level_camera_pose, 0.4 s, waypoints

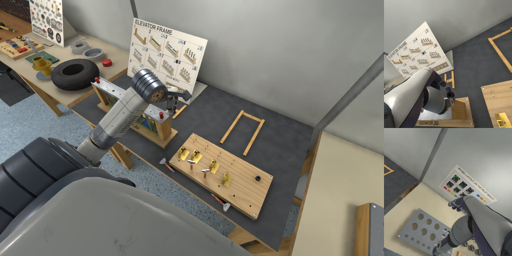R 580 142 -54, 0 100 0, 56 0 83, 96, tips 15 -12 123, 21 106 124, 4 106 125, -13 107 122, -28 104 102. L -75 485 472, 1 100 2, -26 2 -97, 5, tips 15 -33 124, 16 -60 125, 7 -45 63, -10 -43 56, -22 -42 51. Base. Camera 699, 0 79 62, 100 0 0
R645536237500600500556500583096t500500500i500500500m500500500r500500500l500500500 L481621368501600502474502403005t500500500i500500500m500500500r500500500l500500500 B500500500

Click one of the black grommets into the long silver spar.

L449620386499600503517504402000t501486495i502514495m500501500r500501500
